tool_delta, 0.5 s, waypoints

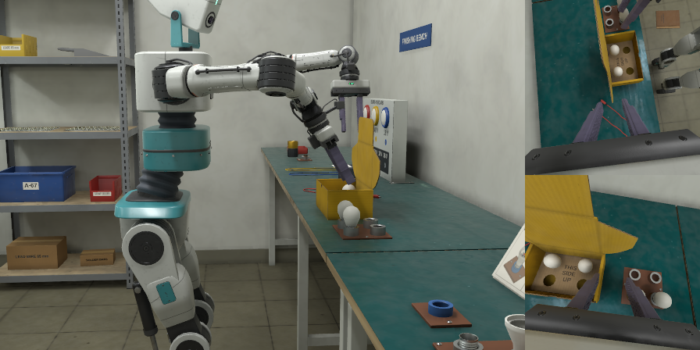R 246 259 1639, 49 87 3, 7 0 -100, 61. L 307 140 1963, 2 97 -26, -100 0 -7, 45. Base. Camera 393, 0 15 99, 100 0 0

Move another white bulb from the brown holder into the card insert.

R464581500499491500500 L500500500500500500500 B500500500
